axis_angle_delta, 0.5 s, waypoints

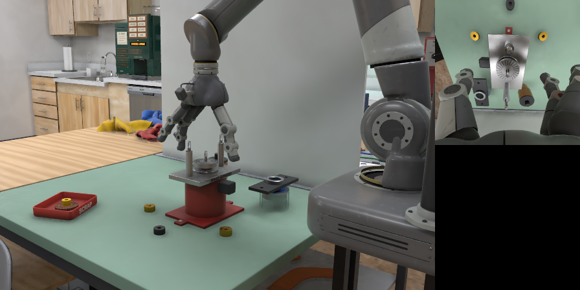R 503 50 173, 0 0 -100, 100 3 0, 146, tips 0 -86 178, 30 123 158, 0 83 179, -30 124 157. Camera -218 831 415, 64 -74 -22, -75 -66 1

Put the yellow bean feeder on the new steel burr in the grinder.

position: 0.8 0.6 3.1; rotation: 0.06 -0.23 -0.97 2.1; gripper: 14.2; thumb: 0.0 0.6 -0.1; index: 0.0 0.1 -0.1; middle: 0.0 -0.4 -0.2; ring: 0.0 0.0 0.1
